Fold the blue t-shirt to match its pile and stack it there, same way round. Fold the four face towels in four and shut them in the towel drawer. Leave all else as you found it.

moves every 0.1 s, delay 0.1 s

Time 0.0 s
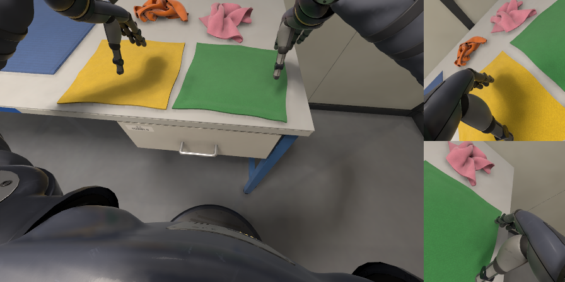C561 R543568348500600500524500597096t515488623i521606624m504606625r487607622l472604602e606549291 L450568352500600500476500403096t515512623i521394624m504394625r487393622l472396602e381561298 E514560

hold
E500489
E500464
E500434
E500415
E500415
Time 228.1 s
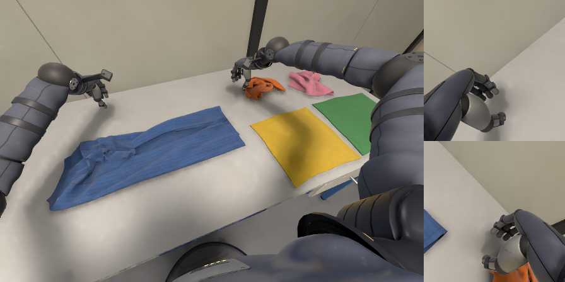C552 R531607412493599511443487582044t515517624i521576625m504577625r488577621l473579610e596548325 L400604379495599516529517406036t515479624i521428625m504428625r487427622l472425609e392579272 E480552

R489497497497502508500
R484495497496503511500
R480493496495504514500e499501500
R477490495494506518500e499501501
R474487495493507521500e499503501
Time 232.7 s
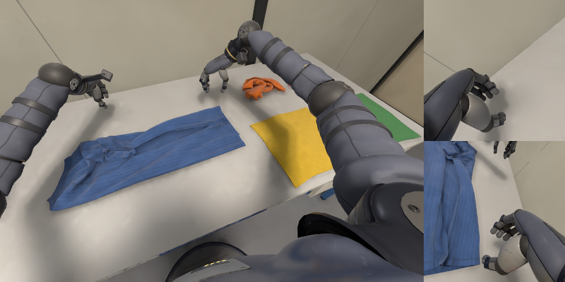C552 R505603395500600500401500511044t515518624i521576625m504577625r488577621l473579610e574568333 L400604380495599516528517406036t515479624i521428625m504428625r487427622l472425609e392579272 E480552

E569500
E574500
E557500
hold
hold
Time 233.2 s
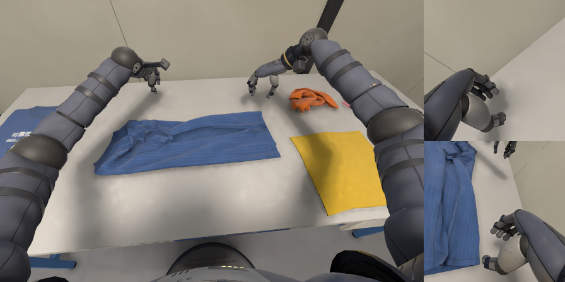C552 R553603387500600500408501540044t515518624i521576625m504577625r488577621l473579610e601568307 L449604403500599517499517401036t515479624i521428625m504428625r487427622l472425609e410579303 E497552

hold
hold
hold
hold
R500501500 L497500498
Rl500499500 L494500495499499500500t500499500r500501500l500501500
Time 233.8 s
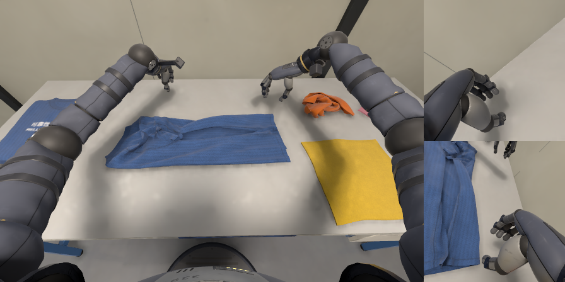C552 R561603385500600500410501545044t515518624i521576625m504577625r488577621l473579610e605568302 L457604405501599517494517402036t515479624i521428625m504428625r487427622l472425609e413579307 E500552

R500502500 L489501492498498500500i500501500m500501500
R500503500 L486501491498498500500i499500500m500501500r500502500l500502500
R500505500501499501500 L483502488498498500500t500495500i500502500
R501506501t500501500i500499500 L480504486497497500500t500498500i500502500m500502500r500502500l500502500
R501508501500499500500t500500501m500499500 L479506485497497500500t500495499i500503499
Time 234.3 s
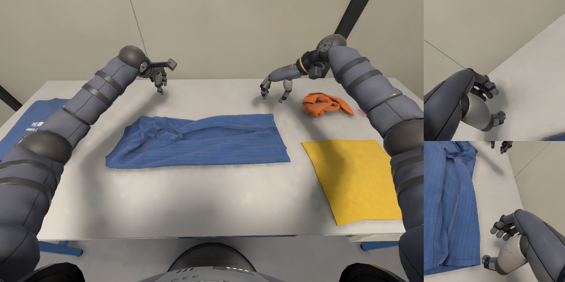C552 R561606385500600500410500544044t515518624i521576625m504577625r488577621l472579610e605569302 L450605400500599513498513401032t515476624i521429625m504429625r487429622l472427609e408580304 E500552

R500509500 L480507486497497500500t500499500i500502500m500503500r500502500l500502500
R500511500500499500500 L481510486496498500500t500497500m500501500
R501512501500499500500t500501500r500499500 L481511485496498500500t500500501i500501501m500502500r500502500l500502500
R501513501500499500500 L482512485497497500500t500498500i500501500
R500514501500499500500 L483514486497498500500t500492498i500504499m500504499r500502500l500502500
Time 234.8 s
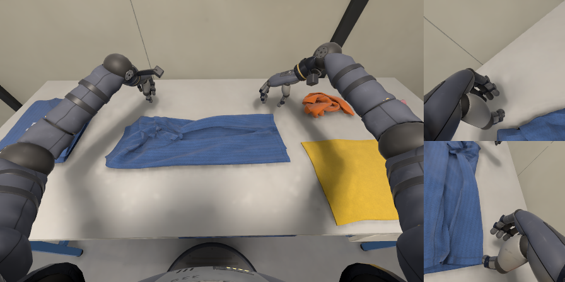C552 R561611385500600500409500542043t515518625i521575625m504576625r488576621l472579610e604571302 L439610392500600507503507400026t515473624i521432626m504432625r487432622l472430609e399582297 E500552

R499516500500498500500 L484515486497498500500t500498500i500502500m500501500
R500518500 L486516486497498500500t500502500i500499500
R500519501500499500500 L489519488497498500500t500499500i500501500m500501500r500501500l500501500
R500519501 L490521490498499499500t500501500i501500500m500499500
R500517500501499500500 L493520492498499499500t500496500i500503500m500501500
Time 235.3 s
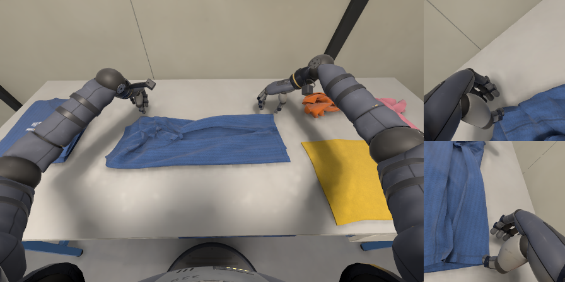C552 R561621386500600500408500540042t515518625i521575625m504576625r488576621l472579610e601575303 L432620385500600502507502400021t515470624i521434625m504434625r487433622l472431609e393585291 E500552

R500514500 L495517494t500502500i500501500
R500511500 L497512496499500500500
R500508500 L498509496i500499500
L499505498
hold
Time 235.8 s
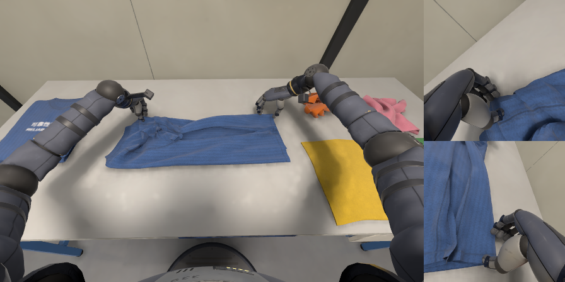C552 R561627386500600501408499539042t515518625i521575625m504576625r488576621l472579610e600578302 L429627382500600500507500400022t515471624i521435625m504435625r487434621l472432609e392588287 E500552

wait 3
R500501500 L500501500
R500503500 L500502500e499498501
R500505500 L500504500e499498501
R500506500 L500505500
R500506499 L500506500t500498500i500501500r500506500l500506500
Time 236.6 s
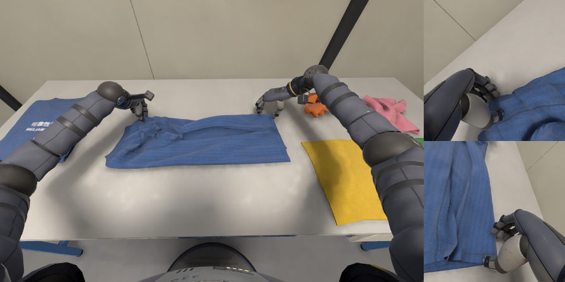C552 R561628386500600501408499539042t515518625i521575625m504576625r488576621l472579610e600579302 L429628382501600500507500400022t515471624i521434625m504435625r487434621l472432609e391588287 E500552

R500506499 L500506500t500494499i500503499m500502499
R500506500 L500506500t501493498i500504499
R500506500 L500506499t500496499m500502500
R500505500 L500505499t500499500i500501500
R500504500 L500504500t500501501i500499501
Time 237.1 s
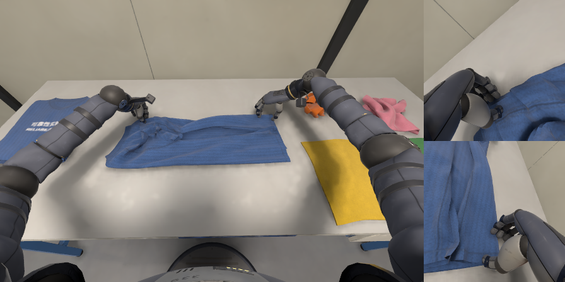C552 R561631386500600501408499539042t515518625i521575625m504576625r488576621l472579610e599580302 L429631382501600500507500400013t516465622i521438624m504436624r487440621l472438609e392589287 E500552

Lt500502501r500501500l500501500
Lr500502500l500502500
Rt500499499 Lt500502501
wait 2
Lm500500501r500501500l500501500
Lt500502500
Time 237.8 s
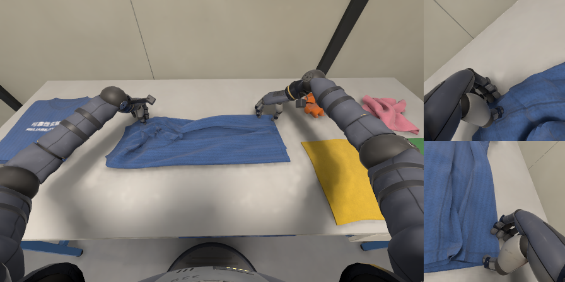C552 R561632386499600501408499539042t515518624i521575625m504575625r488576621l472579610e599581302 L429632382500600501507501400015t515467624i521437625m504438625r487442621l472440609e392589287 E500552

L500503500
Rt501500501 L499503500
L496503500
Rm499500500 L493503500
L491503500
L491503500
L491503500
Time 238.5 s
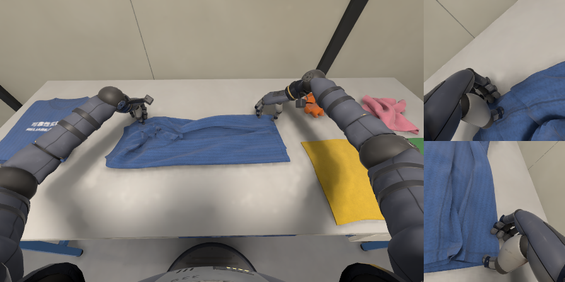C552 R561632386499600501408499539042t515518624i521575625m503575625r488576621l472579610e599581302 L427632382501600501507501400016t516468624i521437625m504439625r487442621l472440609e391589286 E500552

L491503500
Rm501501501 L491503500
L491503501
L490503501
L491503500
